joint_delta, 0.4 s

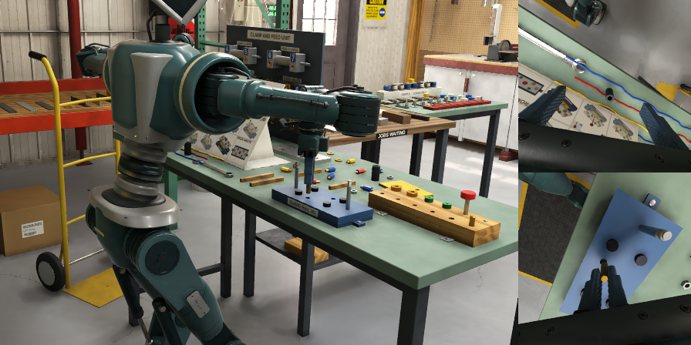R joints 87 65 -93 135 -95 87 -61, 323 -230 80, 1 -1 -100, 76 65 0, 10. L joints 104 94 -88 134 -79 103 -120, 280 361 173, -1 0 -100, -32 95 0, 110. Torso joints 418. Base. Camera -628 -1303 506, 57 77 -28, 81 -59 3

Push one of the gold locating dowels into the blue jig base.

R489510495504485487495490 B500500500
